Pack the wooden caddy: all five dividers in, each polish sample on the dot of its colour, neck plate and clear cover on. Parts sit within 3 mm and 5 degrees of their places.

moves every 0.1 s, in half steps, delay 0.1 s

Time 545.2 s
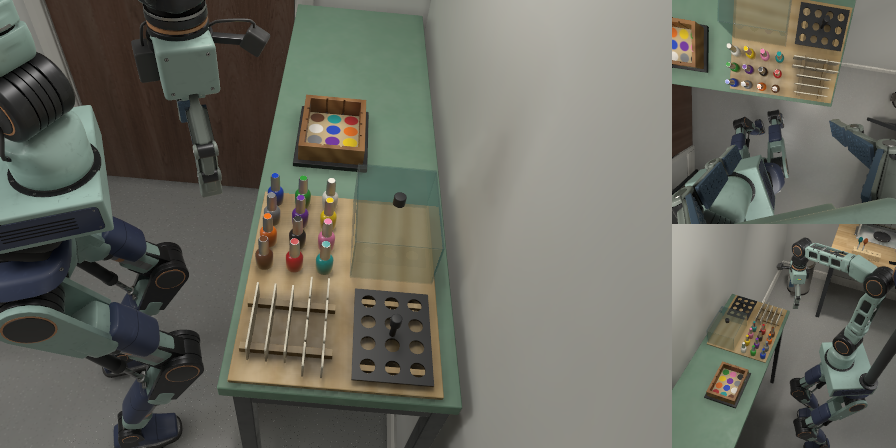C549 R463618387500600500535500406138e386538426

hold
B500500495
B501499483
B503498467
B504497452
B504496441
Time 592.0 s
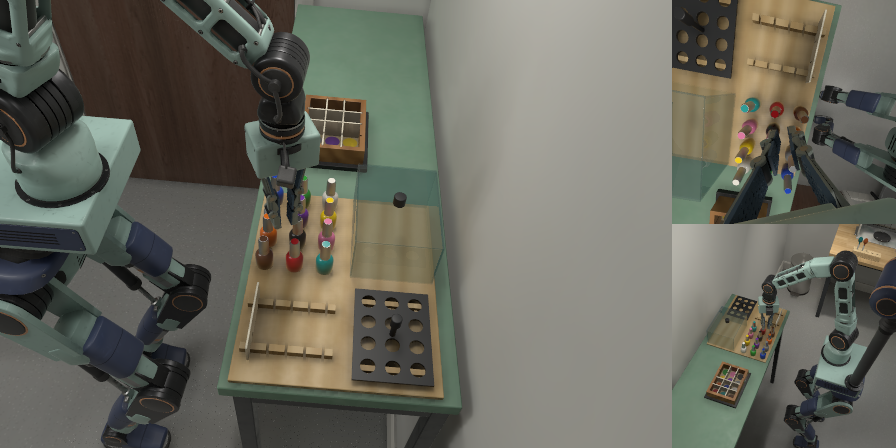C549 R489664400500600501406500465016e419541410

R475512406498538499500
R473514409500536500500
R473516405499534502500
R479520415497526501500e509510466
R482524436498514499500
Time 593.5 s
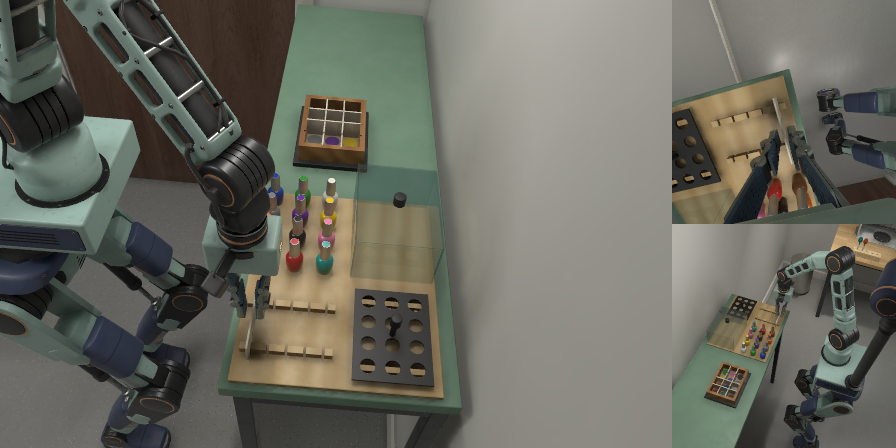C549 R479676365500600500400500506016e424545397

R500524500
R500514500
hold
R500502500
R500500500500500500484
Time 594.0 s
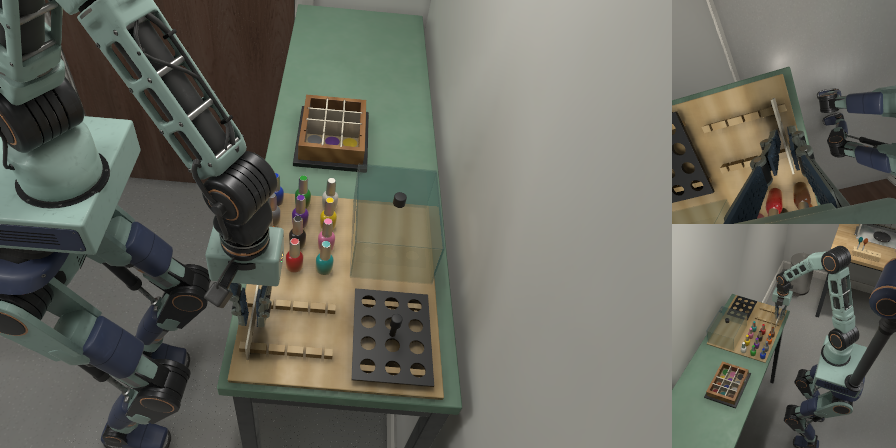C549 R479681364499600500400499506016e427547395

hold
hold
hold
hold
hold
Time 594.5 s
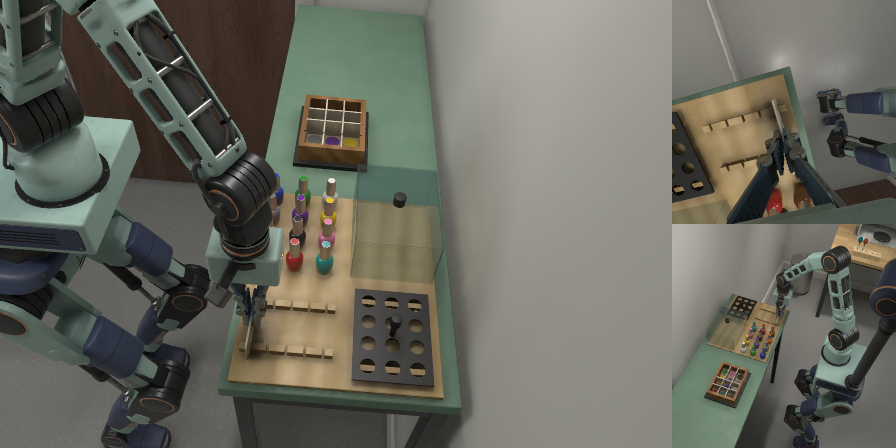C549 R479681364499600500400499506002e427547395

hold
hold
R500482500
R499458502
R501432505500498500500
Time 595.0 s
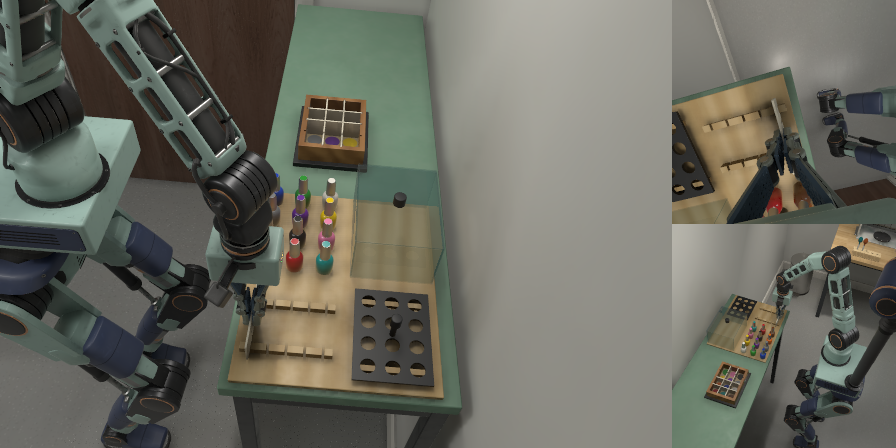C549 R479679364499600500400499506001e427547396

R505418515500494500500
R514424543500484500500
R521442571502474501500
R526466585502466501500
R527486588502462501500
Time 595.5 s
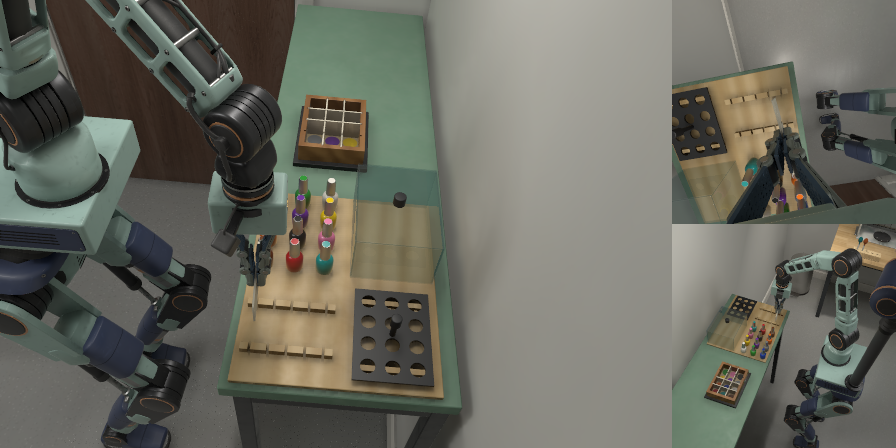C549 R482661373500600500400500495001e417541405

R527496588500462500500
R527500588500462500500
R527500588503462499500
R526500585503464499500
R527500588503462499500
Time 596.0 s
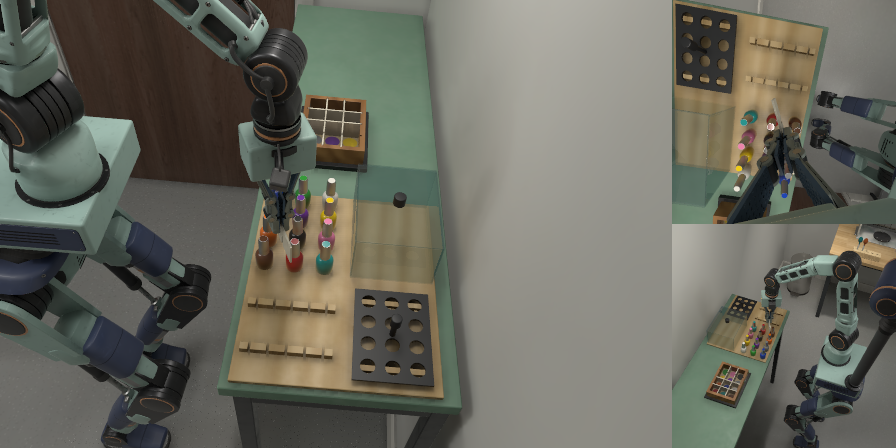C549 R489659397500600499408499460001e417541410

R526500590500462500500
R526500590500462500500
R525500587501462498500
R525502587503462499500
R527500588502462501500e534510502
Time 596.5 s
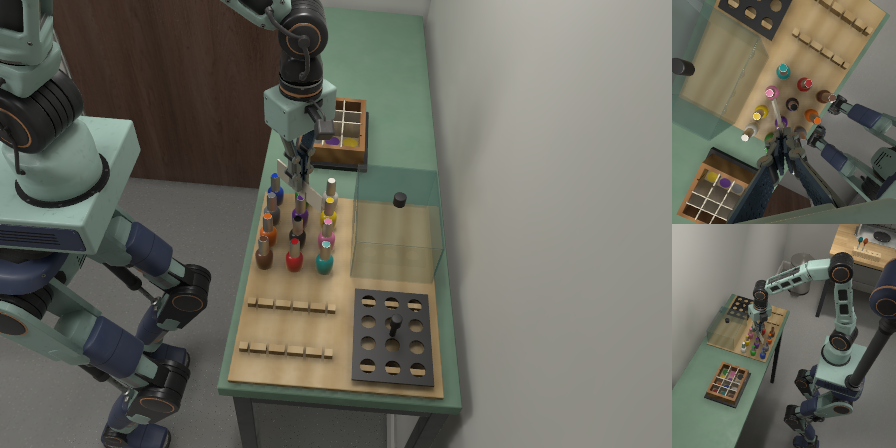C549 R495659421500600499428499430001e422542413

R527500588502462501500
R526500585501464498500
R525500587501462498500
R525500587501462498500
R525500587500462500500
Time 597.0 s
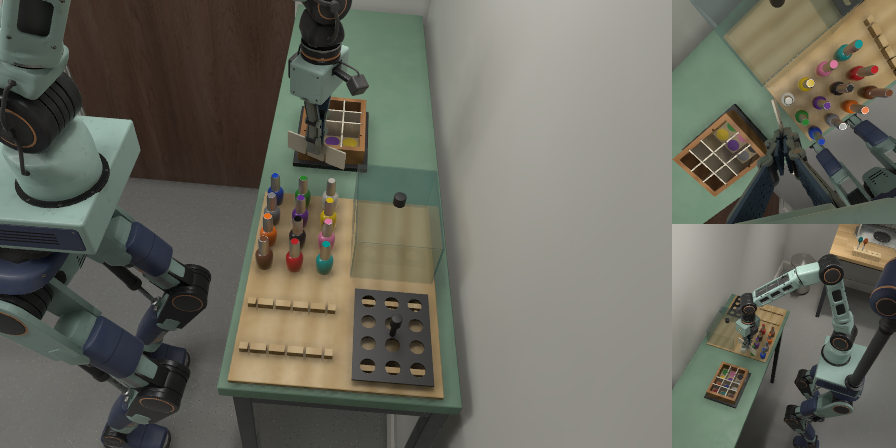C549 R502659445500600500458499409001e432546416

R525502587500464500500
R527508591503466499500
R526516585503470499500
R520526568501480498500
R511534544501490498500
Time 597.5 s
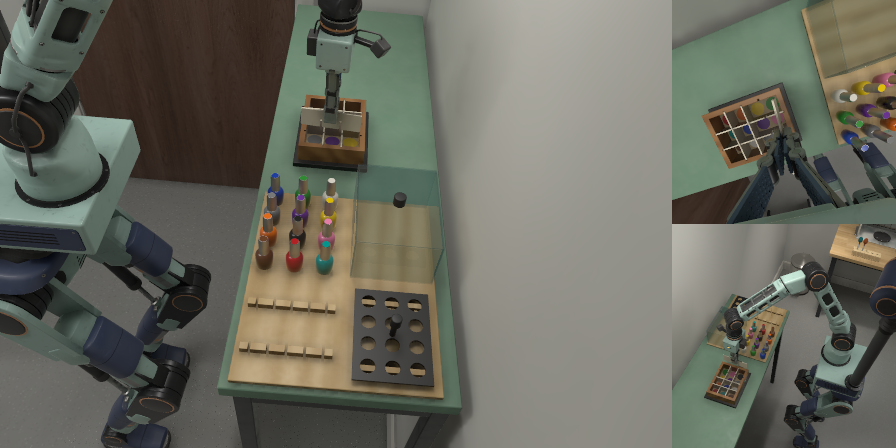C549 R509661469499600500489500401001e445553423

R505526519
R501516505
R500508500
hold
hold
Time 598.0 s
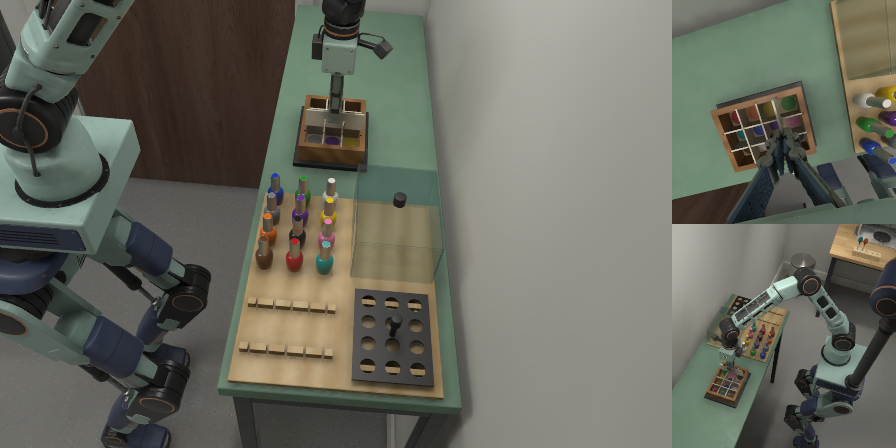C549 R511667475500600500494500400001e450557426

hold
R500502500
R498506499497498501500
R498510499
R500512500
R500512500
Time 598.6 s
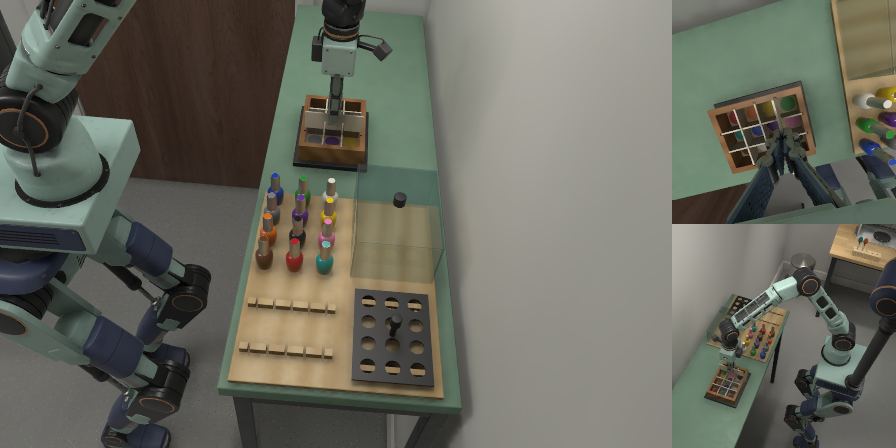C549 R511668475499600499495499400001e451557426

R500512500
R500514500
R500516500e510508494
R500522500
R500528500
